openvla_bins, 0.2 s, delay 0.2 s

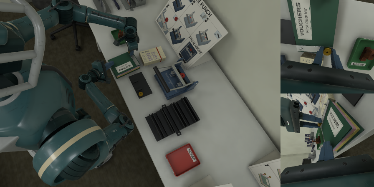R -164 -171 1020, 52 -55 66, 11 80 59, 0. L -56 -247 1052, -5 37 93, -34 -88 33, 24. Base. Camera 1745, 5 -38 -93

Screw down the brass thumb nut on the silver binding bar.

128 128 128 128 128 128 0 128 128 128 122 159 206 43 128 128 128
